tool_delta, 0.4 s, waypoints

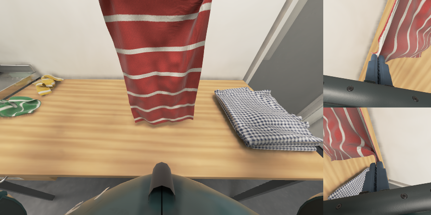R 133 -43 332, -7 69 72, 8 -72 69, 2. L -124 -34 336, 14 69 71, 13 70 -71, 2. Base. Head 0 43. Camera 1278, 0 68 73, 100 0 0

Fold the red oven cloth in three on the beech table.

R500500499500500500498 L499500499500500500498 B500495500
